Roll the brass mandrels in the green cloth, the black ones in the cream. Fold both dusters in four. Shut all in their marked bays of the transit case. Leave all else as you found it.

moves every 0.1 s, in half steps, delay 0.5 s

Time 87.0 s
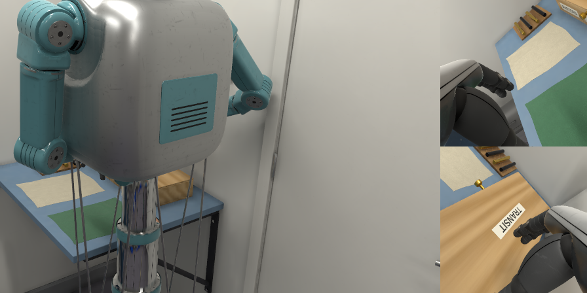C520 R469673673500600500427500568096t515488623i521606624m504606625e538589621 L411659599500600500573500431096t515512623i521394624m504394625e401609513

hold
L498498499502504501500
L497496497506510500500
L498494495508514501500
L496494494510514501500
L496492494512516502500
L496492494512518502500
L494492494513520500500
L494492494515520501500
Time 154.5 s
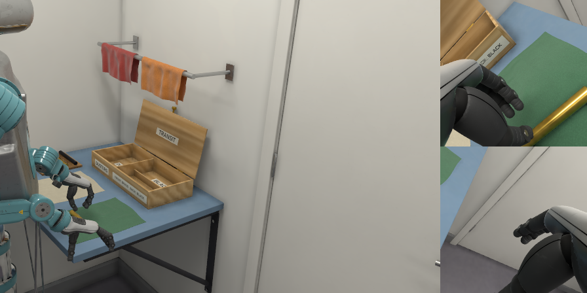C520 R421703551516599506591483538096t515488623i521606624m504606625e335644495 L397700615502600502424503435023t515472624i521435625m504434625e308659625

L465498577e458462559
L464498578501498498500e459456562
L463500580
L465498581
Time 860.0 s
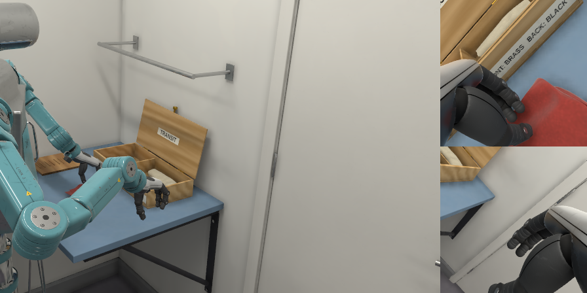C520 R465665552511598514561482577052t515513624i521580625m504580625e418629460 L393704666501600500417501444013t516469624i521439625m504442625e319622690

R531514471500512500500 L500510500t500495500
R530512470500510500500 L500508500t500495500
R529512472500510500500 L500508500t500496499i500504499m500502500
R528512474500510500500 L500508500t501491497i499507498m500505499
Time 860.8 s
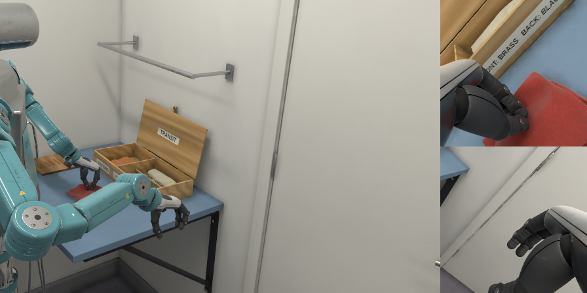C520 R479672538512599512573483566052t515513624i521580625m504580625e415628456 L393709666501600500417501444000t515460625i521448626m504449625e319625689

R510504491
hold
hold
R500500500
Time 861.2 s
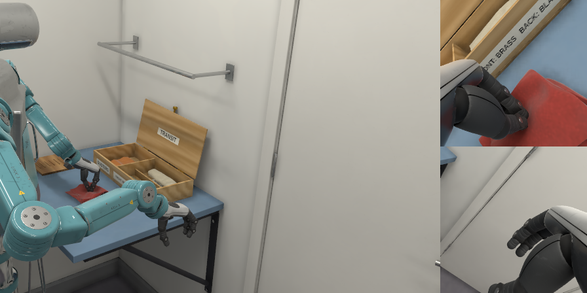C520 R485674533513599511578483561052t515513624i521580625m504580625e415628456 L393710666501600500417501444000t515458624i521450625m504452625e319626689

hold
hold
L500502500
hold
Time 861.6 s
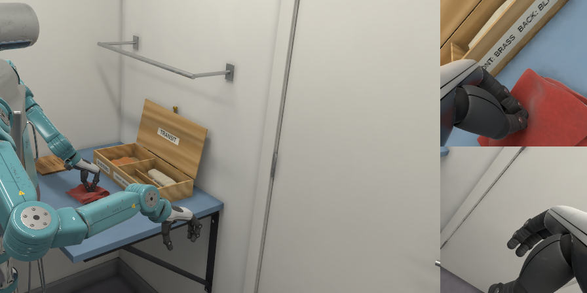C520 R487675531513599510579483559052t515513624i521580625m504580625e415628456 L393711666501600500417501444000t514457624i521450625m504453625e319626689

L500504500
hold
L500504500
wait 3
L501502498499502502500
L502502494499506502500
L503502491500510500500
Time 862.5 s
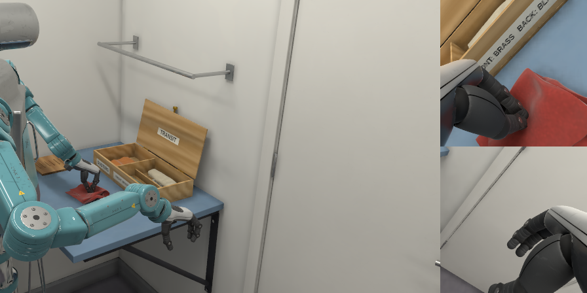C520 R487675531513599511579483559052t515513624i521580625m504580625e415628456 L393712666501600500417501444000t514457624i521450626m504453624e319627688

L505502491500512500500
L506502489500514500500
L506502489500514500500
L507502487500516500500
L507502487500516500500
L507502486500516500500
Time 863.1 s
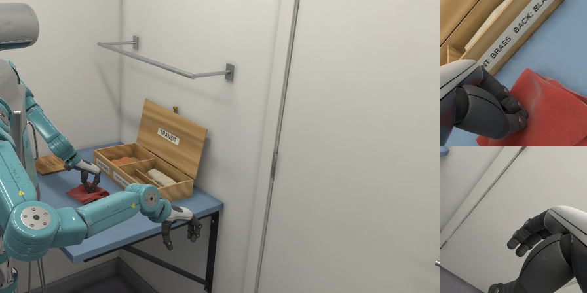C520 R487675531513599510579483559052t515513624i521580625m504580625e415628456 L393712665500600500415500447000t514457624i521450626m504453624e320626688

L507502486499516502500
L508502484499518502500
L508502484500518500500
L509502482500520500500
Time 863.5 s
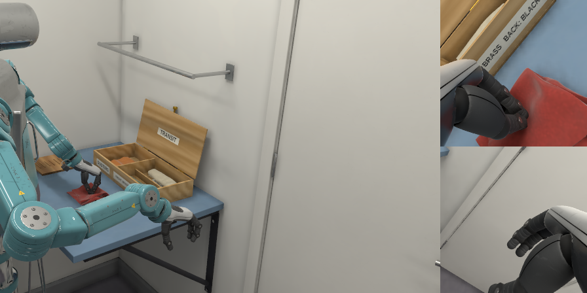C520 R487675531513599510579483559052t515513624i521580625m504580625e415628456 L394712663500600500410500456000t514457624i521450626m504453624e320626689

L509502482500520500500
L509502482498520499500
L509502482498520499500
L507502479499520502500
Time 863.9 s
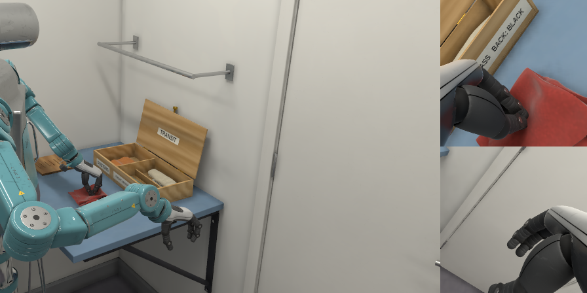C520 R487675531513599510579483559052t515513624i521580625m504580625e415628456 L396712660500600500405500468000t514457624i521450626m504453624e321626689

L507502479499522502500
L510502478500522500500
L509502480500522500500
L507502479500522500500
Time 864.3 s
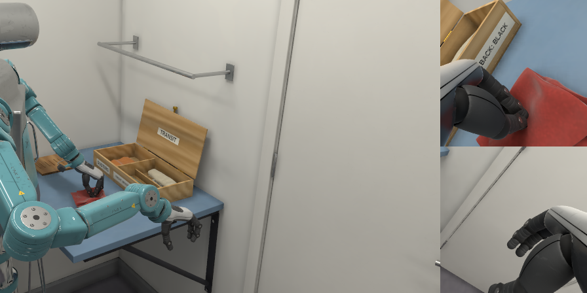C520 R487675531513599510579483559052t515513624i521580625m504580625e415628456 L398712656500600500402500482000t514457624i521450626m504453624e322627689

L508502477500522500500
L508502477500522500500
L508502477498522499500
L506502477498522499500
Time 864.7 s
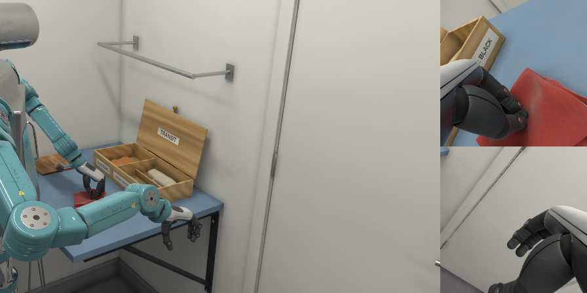C520 R487675531513599510579483559052t515513624i521580625m504580625e415628456 L400712652500600500400500497000t514457624i521450626m504453624e324627689

L506502477500522500500
L509502475499524502500
L509502474499524502500
L507502473500522500500
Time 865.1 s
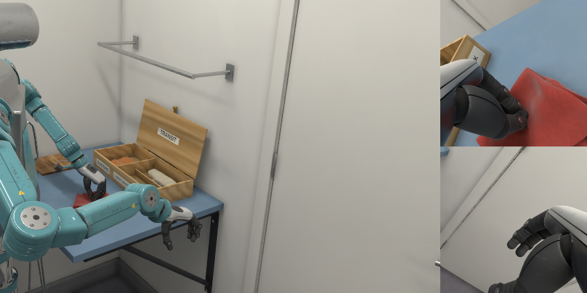C520 R487675531513599510579483559052t515513624i521580625m504580625e415628456 L401712647500600501401500513000t514457624i521450626m504453624e327627689

L507502473500522500500
L508502471500522500500
L511502470500522500500
L511502470500522500500
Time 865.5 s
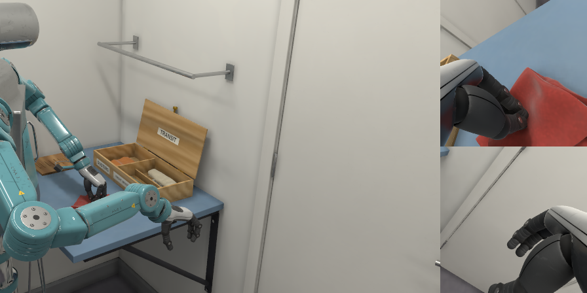C520 R487675531513599510579483559052t515513624i521580625m504580625e415628456 L403712642500600500405500530000t514457624i521450626m504453624e331627689

L511502468500522500500
L512502466499522502500
L513502462499522502500
L515502458500520500500
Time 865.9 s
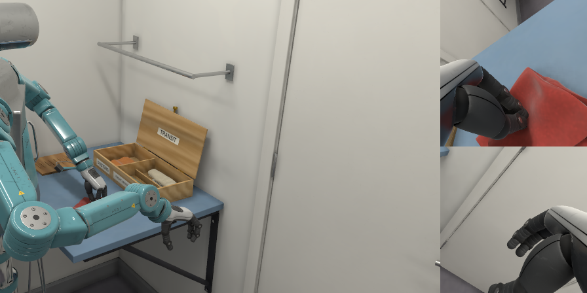C520 R487675531513599510579483559052t515513624i521580625m504580625e415628456 L405712636500600500411500546000t514457624i521450626m504454624e336628689

L514502454500520500500
L515502452500520500500
L517502451500520500500
L519502452500518500500
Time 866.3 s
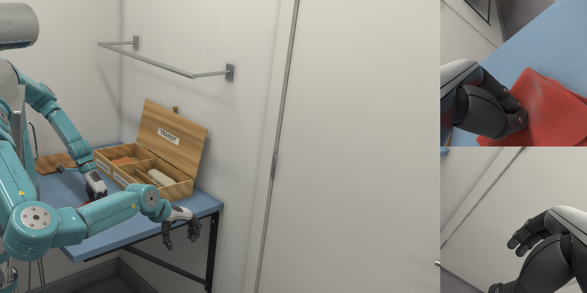C520 R487675531513599510579483559052t515513624i521580625m504580625e415628456 L407712629500600500420499560000t514457624i521450626m504454624e343629688

L521502452500518500500
L522502457500518500500
L520502460500514500500
L521502463500510500500
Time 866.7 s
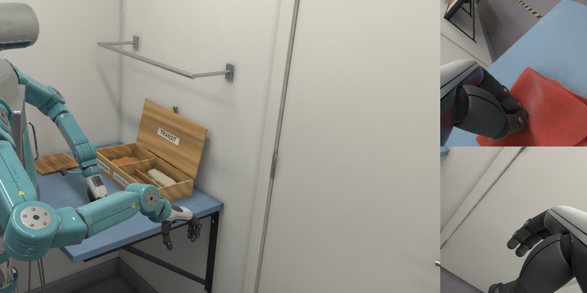C520 R487675531513599510579483559052t515513624i521580625m504580625e415628456 L410712620500600500430499571000t514457624i521450626m504454624e351630685

L523502466
L522502467500502500500
L521502469500502500500
L521502471
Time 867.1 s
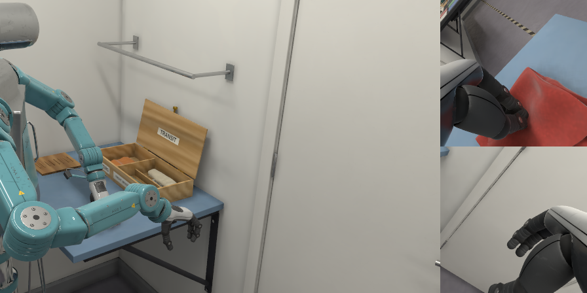C520 R487675531513599510579483559052t515513624i521580625m504580625e415628456 L415712610500600500440499580000t514457624i521450625m504454624e361632681

L522502474500502500500
L521502476
L518502479
L514502484498500499500
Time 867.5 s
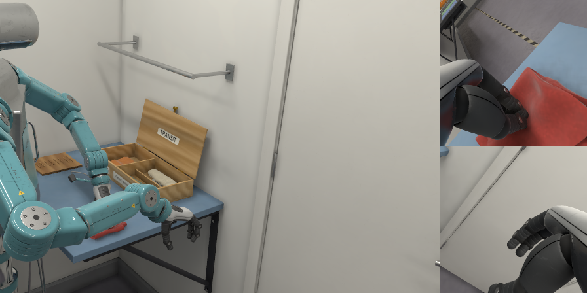C520 R487675531513599510579483559052t515513624i521580625m504580625e415628456 L419712602500600501444499583000t514457624i521450626m504454624e368634676

hold
L503502499500500500500
hold
hold
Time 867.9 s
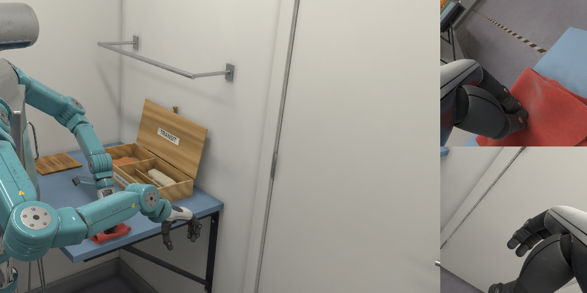C520 R487675531513599510579483559052t515513624i521580625m504580625e415628456 L424712596499600501446499584000t515457624i521450626m504454624e373635671

L503502499
L505502498
L506502494
L509502493
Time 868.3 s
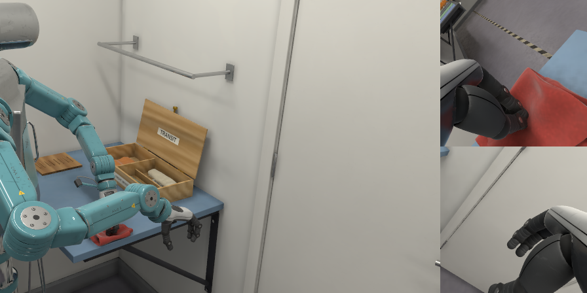C520 R487675531513599510579483559052t515513624i521580625m504580625e415628456 L425712594499600500446500584000t515457624i521450626m504454624e375636669

L510502491
L510502491
L510502491
L509502493
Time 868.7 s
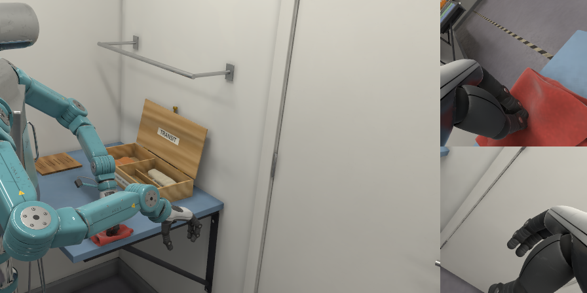C520 R487675531513599510579483559052t515513624i521580625m504580625e415628456 L426712594499600500446499584000t515457624i521450626m504454624e375636668

L509502493
L509502493
L508502496
L504502499
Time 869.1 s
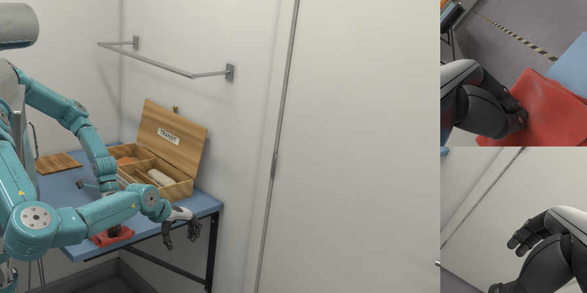C520 R487675531513599510579483559052t515513624i521580625m504580625e415628456 L428712591499600500446499584000t515457624i521450626m504454624e377636666

hold
hold
L500496500
L500490500
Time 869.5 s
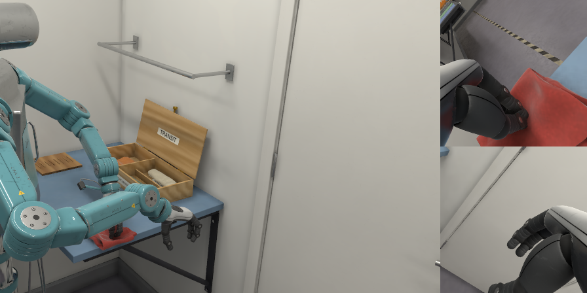C520 R487675531513599510579483559052t515513624i521580625m504580625e415628456 L429712590499600500446499584000t515457624i521450626m504454624e379636665

L502486501
L502484501
L503482499
L501482498
L500486500
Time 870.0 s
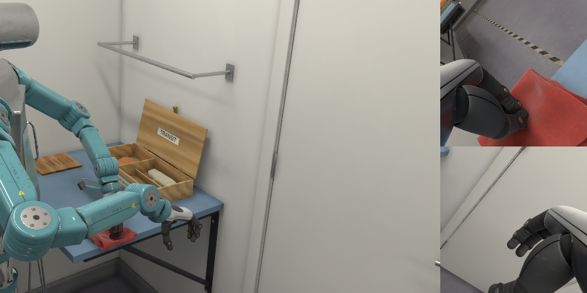C520 R487675531513599510579483559052t515513624i521580625m504580625e415628456 L430711589499600500446499584000t515457624i521450626m504454624e379636664

L500488500
Lt501493498i500506498m500499500
hold
Lt501498500i500503499m500497501
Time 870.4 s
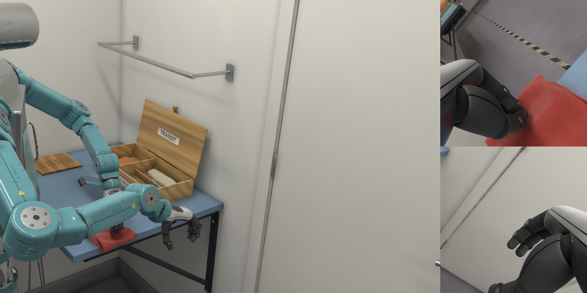C520 R487675531513599511579483559052t515513624i521580625m504580625e415628456 L430707589499600500446500584000t515457624i521450626m504454624e379635665

Lt500500499i500502499
L500498500t500500499i500501499
L503496499502500501500t500508500i500492501m500490502
L505492498506498502500t500523502i501475503m499476503
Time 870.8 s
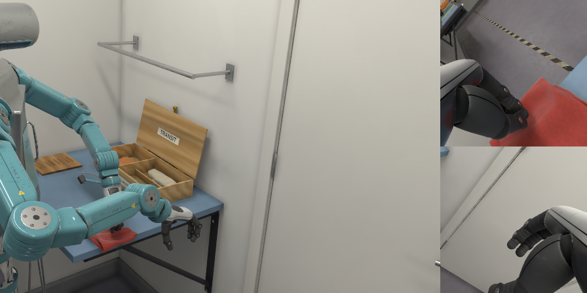C520 R487675531513599510579483559052t515513624i521580625m504580625e415628456 L430705589499600500446500584000t515457624i521449626m504453624e379634666

L504490495507496505500t501533501i501463502m500467501
L505490493509496505500t500531500i500467500m500468499
L505490493508498507500i499479498
L506488494508498507500i499489497
L506488494511496506500t501503499
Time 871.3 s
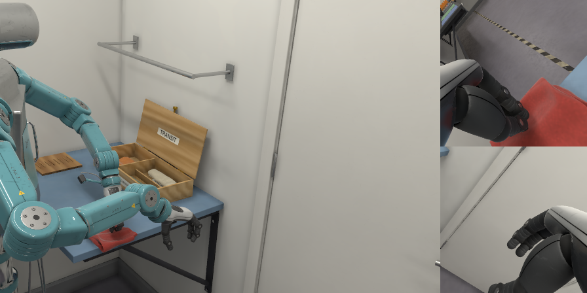C520 R487675531513599510579483559052t515513624i521580625m504580625e415628456 L430705589499600501446499584000t514461624i521451625m504449625e380634666

L507490492513496507500
L507492492512496508500
L508494490510496508500
L508496490512496508500
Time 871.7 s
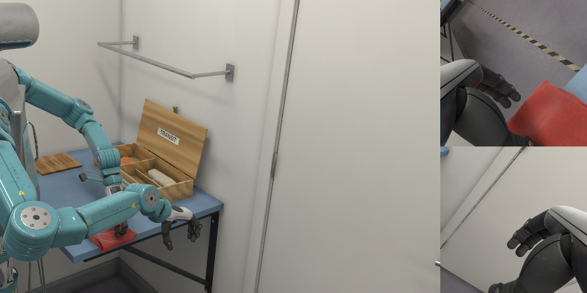C520 R487675531513599510579483559052t515513624i521580625m504580625e415628456 L431703588495600506444492583064t514494625i522415627m504413626e383633663

L507496492512496508500
L509498493512496508500
L510502491512496508500
L510504489514496509500
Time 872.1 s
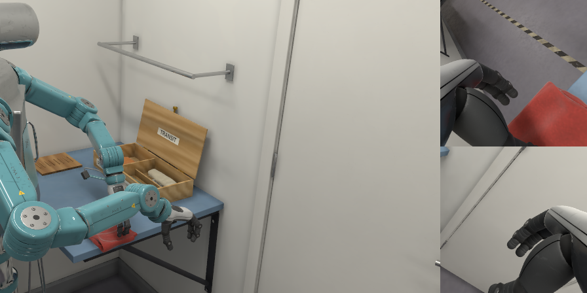C520 R487675531513599510579483559052t515513624i521580625m504580625e415628456 L432701587489598514443482580071t515496624i521410626m504410626e387631659

L510504489514496509500
L510504489511498510500
L510506489511498510500
L508508488512498508500
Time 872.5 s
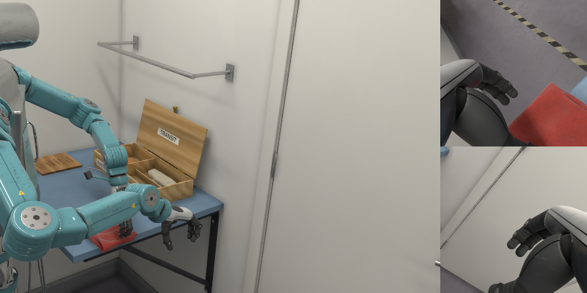C520 R487675531513599510579483559052t515513624i521580625m504580625e415628456 L434700585483596522442472576071t515496624i521410626m504410626e392630653

L508508490512498508500
L510508491512496508500
L509510493512496508500
L506512494511498510500
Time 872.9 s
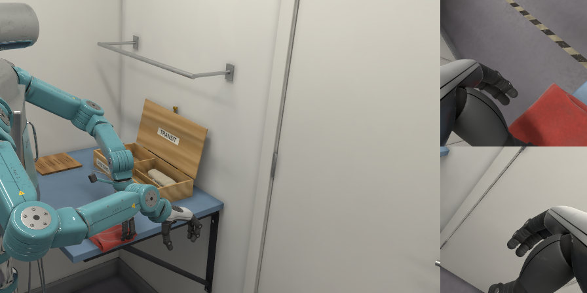C520 R487675531513599510579483559052t515513624i521580625m504580625e415628456 L436701583475592531443460572071t515496624i521410626m504410626e396629645

L505512493511498510500e499510453
L502512494510498508500
L501514496509498505500
L500518500
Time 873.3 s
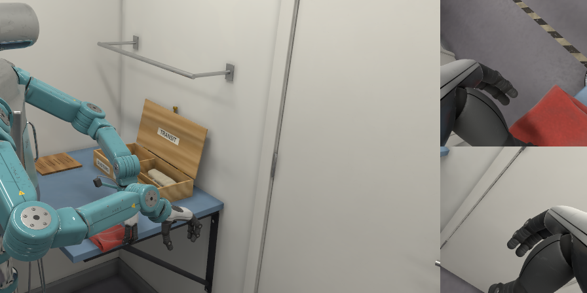C520 R487675531513599510579483559052t515513624i521580625m504580625e415628456 L437702582468587538444450566071t515496624i521410626m504410626e399628635

L499522502502500501500
L499526504
L497528503
L497528503
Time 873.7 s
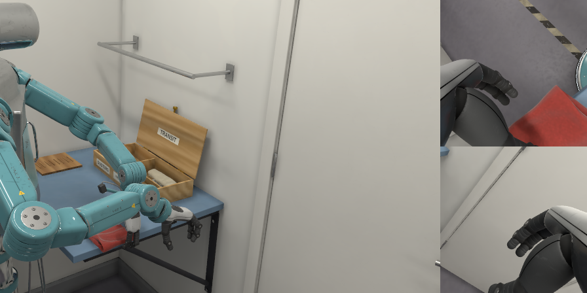C520 R487675531513599510579483559052t515513624i521580625m504580625e415628456 L438704580461581544447441561071t515496624i521410626m504410626e400629626

L497524503
L497516503
hold
hold
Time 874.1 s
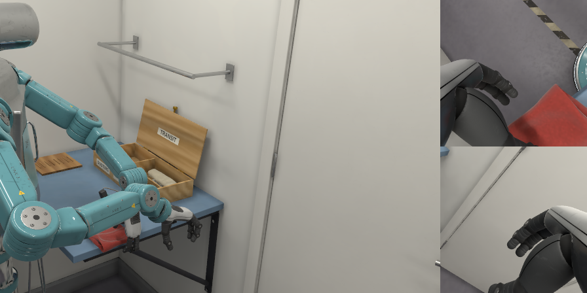C520 R487675531513599510579483559052t515513624i521580625m504580625e415628456 L438709581459579546448439559071t515496624i521410626m504410626e399631622

hold
L499500504
L495500507
L493500508
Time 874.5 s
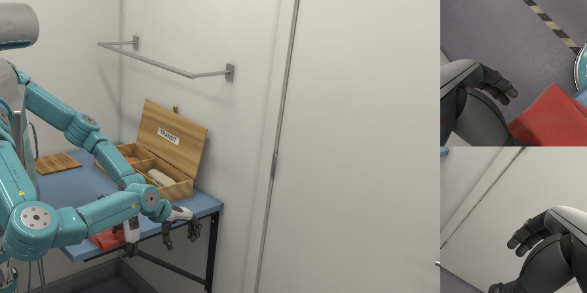C520 R487675531513599510579483559052t515513624i521580625m504580625e415628456 L437714581459579546448439559071t515496624i521410626m504410626e398633620

L490500509
L490500511
L490498511
L489498513
L489500513
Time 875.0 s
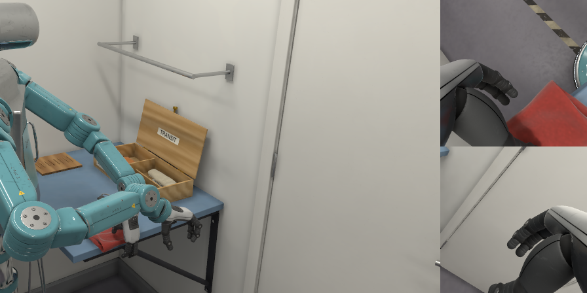C520 R487675531513599511579483559052t515513624i521580625m504580625e415628456 L437714582460579546447439559071t515496624i521410626m504410626e398634622

L489500513
L489498513
L488494515
L489492513
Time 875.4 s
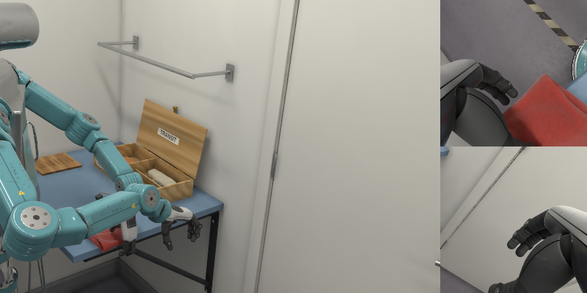C520 R487675531513599511579483559052t515513624i521580625m504580625e415628456 L435714585460579546447439559071t515496624i521410626m504410626e397634626

L492490510
L494488504
L497484503
L499484502
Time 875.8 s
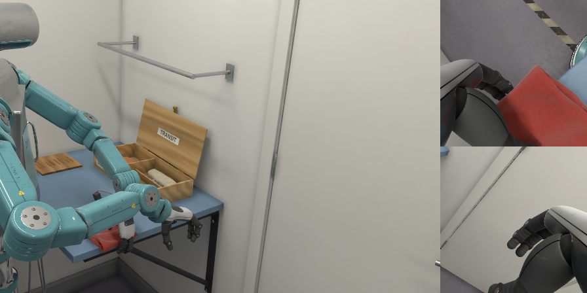C520 R487675531513599511579483559052t515513624i521580625m504580625e415628456 L432714587460579546447439559071t515496624i521410626m504410626e396635631

L499484502
L497486501
L499488502
L499490502
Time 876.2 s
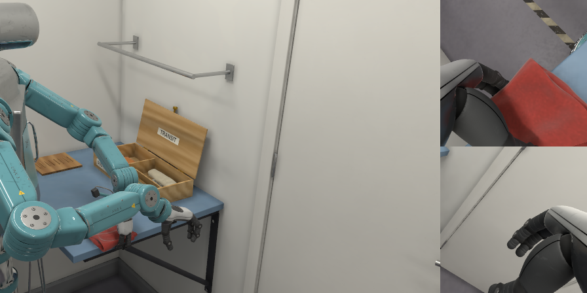C520 R487675531513599511579483559052t515513624i521580625m504580625e415628456 L430712590460579546447439559071t515496624i521410626m504410626e396634635

hold
hold
hold
L501502496t500494500i500504500m500505500
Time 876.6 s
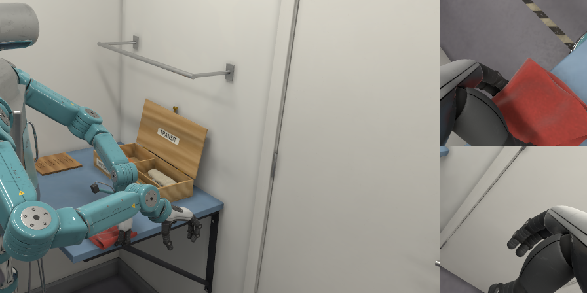C520 R487675531513599511579483559052t515513624i521580625m504580625e415628456 L430708590460579546447439559071t515496624i521410626m504410626e396633637

hold
L503502497t500494500i500504500m500505500
L503504497t500495500i500504500m500505500
L503504497t500495500i500504500m500505500
L503504497i500504500m500505500
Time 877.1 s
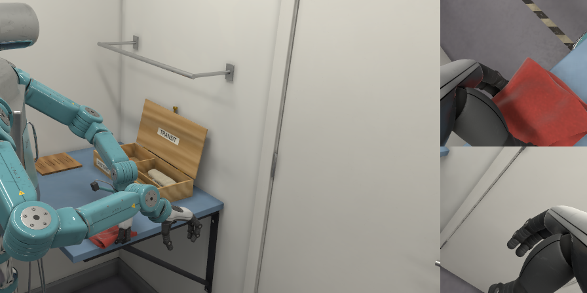C520 R487675531513599510579483559052t515513624i521580625m504580625e415628456 L430707590460579546447439559071t515496624i521410626m504410626e396632638

L503504497t500496500i500504500m500505500
L503502497t500496500i500505500m500506500
L504502495t500496500i500505500m500506500
Lt500496500i500505500m500506500
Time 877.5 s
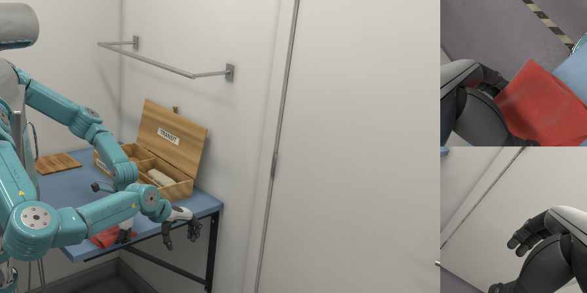C520 R487675531513599510579483559052t515513624i521580625m504580625e415628456 L430707589459579546447439559060t515490624i521414626m504416626e397632637

L501504496t500496500i500505500m500506500
L503504497i500505500m500506500
L503504497t500496500i500506500m500506500
L503502497t500496500i500506500m500506500
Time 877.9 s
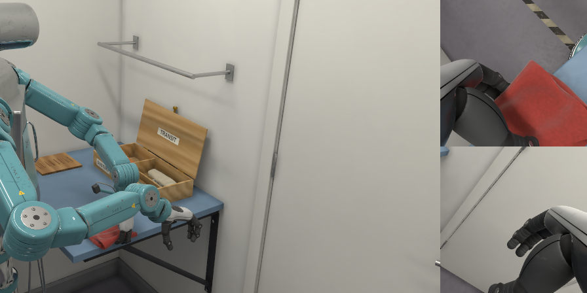C520 R487675531513599510579483559052t515513624i521580625m504580625e415628456 L431708589459579546448439559049t516485624i521419626m504422626e397633635

L503504497i500506500m500506500
L503504497t499496500i500506500m500506500
L503502497t499496500i500506500m500506500
L503502497t500496500i500506500m500506500
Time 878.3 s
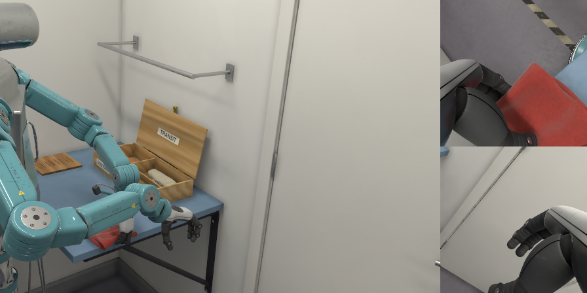C520 R487675531513599510579483559052t515513624i521580625m504580625e415628456 L432709588459579546447439559038t516481624i521426626m504430626e397633634

L503504497t500495500i500506500m500506500
L503504497t500495500i500506500m500506500
L503502497t500495500i500506499m500506499
L501502496t500495500i500506499m500506499
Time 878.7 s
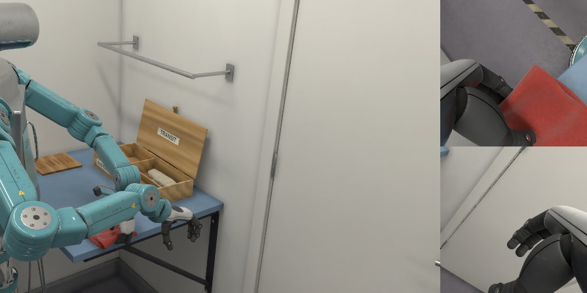C520 R487675531513599510579483559052t515513624i521580625m504580625e415628456 L432710587459579546448439559027t516477624i521433626m504437626e397633632

L502504494t500495500i500506500m500506500
L503504497t500495500m500505500
L503502497t500495500i500505500m500505500
Lt500495500i500506499
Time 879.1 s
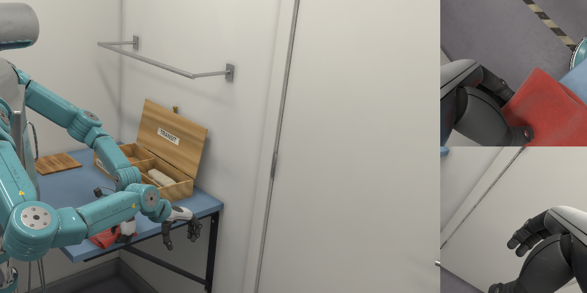C520 R487675531513599510579483559052t515513624i521580625m504580625e415628456 L433710587459579546447439559015t515472624i521440626m504444626e397633631

Lt500494500i500506499
hold
Lt501489497i499507498m501504498
Lt502480493i498512495m501507496
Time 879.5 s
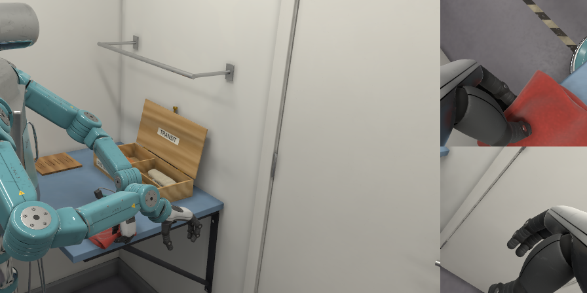C520 R487675531513599510579483559052t515513624i521580625m504580625e415628456 L434711586460579546448439559003t515467624i521446626m504450626e397633629

Lt502474490i498515493m501509494
hold
hold
Lt503476491
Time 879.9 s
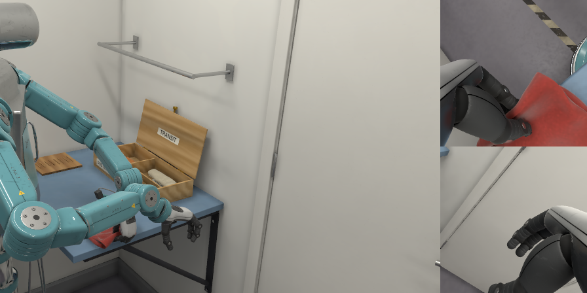C520 R487675531513599510579483559052t515513624i521580625m504580625e415628456 L434711585460579546447439559001t515466626i522449626m504451627e397633629

L499496502498500499500m502510495
L497486503495500496500
L496478505492500493500
L494472506491500490500m499510495
L493470508491500490500
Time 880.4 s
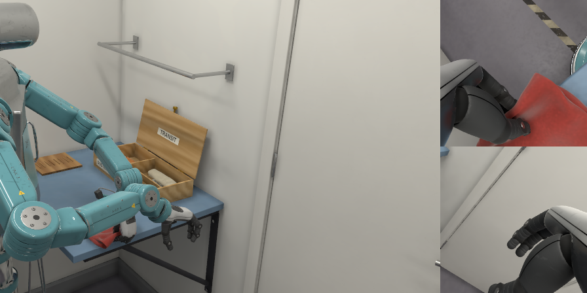C520 R487675531513599510579483559052t515513624i521580625m504580625e415628456 L434711585460579546447439559000t514465625i519449626m503451626e397633629

L492468510490500492500
L490468511488500492500
L489468513487500489500
L486468514487500489500
